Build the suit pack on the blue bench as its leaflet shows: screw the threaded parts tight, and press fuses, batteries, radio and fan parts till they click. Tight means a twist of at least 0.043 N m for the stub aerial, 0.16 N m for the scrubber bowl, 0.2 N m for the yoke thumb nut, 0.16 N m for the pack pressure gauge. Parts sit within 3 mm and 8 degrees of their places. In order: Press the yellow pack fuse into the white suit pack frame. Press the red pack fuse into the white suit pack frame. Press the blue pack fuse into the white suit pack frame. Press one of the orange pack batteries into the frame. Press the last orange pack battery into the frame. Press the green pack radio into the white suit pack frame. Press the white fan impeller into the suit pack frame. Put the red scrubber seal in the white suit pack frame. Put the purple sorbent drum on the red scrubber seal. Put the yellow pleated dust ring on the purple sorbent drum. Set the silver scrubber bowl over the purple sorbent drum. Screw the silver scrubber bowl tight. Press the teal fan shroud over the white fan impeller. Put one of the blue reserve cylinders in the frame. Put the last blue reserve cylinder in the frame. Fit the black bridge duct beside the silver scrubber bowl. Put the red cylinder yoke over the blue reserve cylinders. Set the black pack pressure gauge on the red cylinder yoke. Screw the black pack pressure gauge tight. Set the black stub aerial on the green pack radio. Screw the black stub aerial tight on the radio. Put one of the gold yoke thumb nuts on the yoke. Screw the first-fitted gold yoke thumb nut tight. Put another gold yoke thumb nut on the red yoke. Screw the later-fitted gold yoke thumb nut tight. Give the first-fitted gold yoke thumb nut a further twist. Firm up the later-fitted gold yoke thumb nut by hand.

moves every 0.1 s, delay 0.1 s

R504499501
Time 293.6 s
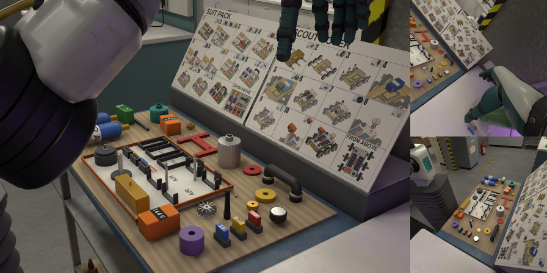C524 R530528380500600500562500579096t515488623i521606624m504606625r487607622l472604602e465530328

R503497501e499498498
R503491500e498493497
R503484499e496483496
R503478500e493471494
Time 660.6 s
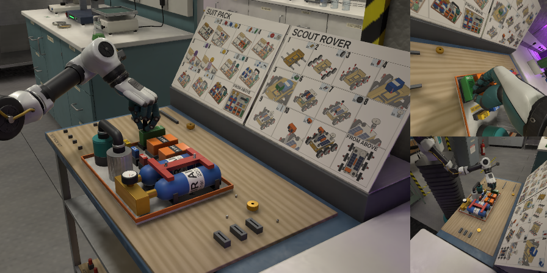C524 R459617526500600501596500472006t514535624i524556625m506556625r490542557l478541551e386587468

R498498500499550500500
R498498500499545500500
R498498500499528500500
R498498500499510501500
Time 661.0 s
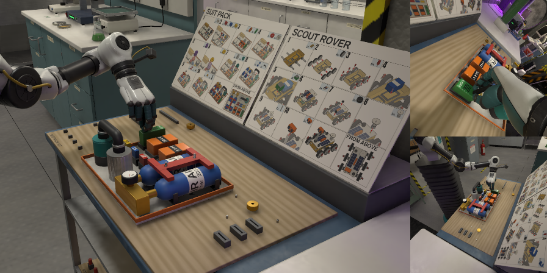C524 R459618526501600500556500417006t514535624i523556625m506556625r490543556l478542551e393573485

hold
R498498499500500500500
hold
R498498500
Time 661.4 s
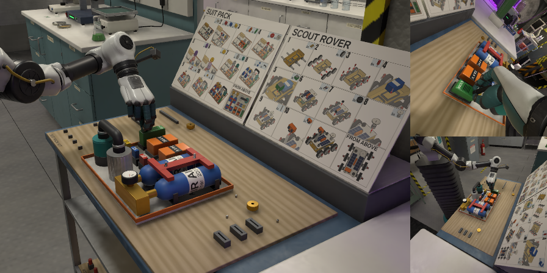C524 R459617526500600500554500416006t515535624i523556625m506555625r490543556l478542551e393572486

Rt502509497i499494498m500495498
R498498500500499500500t501503499i500498499m500499499
Rt500499500i500501500m500501500
R498498500500498500500t500497500i500503500m500503500
R499498500500493500500t500495500i500506500m500506500
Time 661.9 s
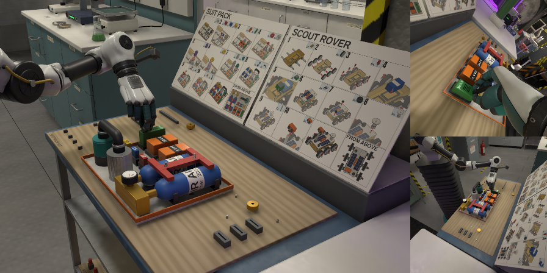C524 R458617526500600500555500417009t514534624i524558626m506557625r490543556l478542551e393572486

R499499500501477500500t500494500i500508500m500508500r500500503l500499501
R499498499501460500500t501497500m500508500r500499504l501498505
R498498498500452500500i500503500m500504500r500497507l500498504
R499498498500450499500m500500501r500498504l501498506
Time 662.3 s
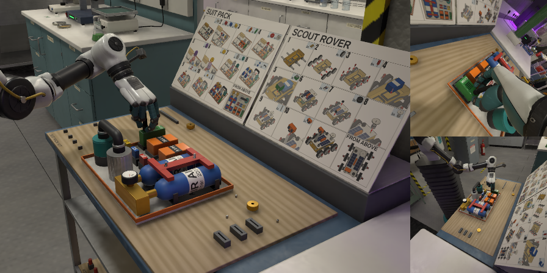C524 R458617527499600500589501454022t515529624i524566626m506566625r490542560l478540554e387582475

R499499499500450499500i500499500m500498500r500500502
R499498500500451500500r500500502l501500504
R499498500500450500500l500500502
R499499500500450500500r500500502
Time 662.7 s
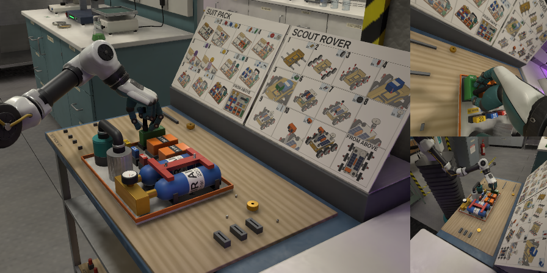C524 R458617526500600500597500526021t515529624i524565626m506565625r490541564l479539559e387590459

R499499499501450500500r500500502
R499498500501451500500
R499498500500451501500r500499501
R499498500500455501500
